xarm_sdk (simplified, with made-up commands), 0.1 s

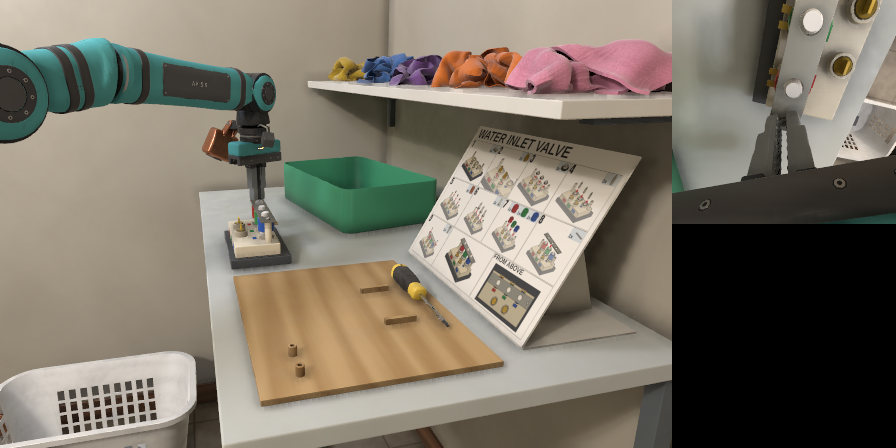R 823 384 108, 0 0 -100, -99 -13 0, 7. Camera 323 -680 376, 54 80 -28, 83 -56 -1
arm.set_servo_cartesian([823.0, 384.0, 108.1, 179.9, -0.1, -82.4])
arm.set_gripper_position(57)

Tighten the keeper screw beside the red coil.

arm.set_servo_cartesian([823.3, 384.2, 108.5, 180.2, 0.2, -115.4])
arm.set_gripper_position(4)
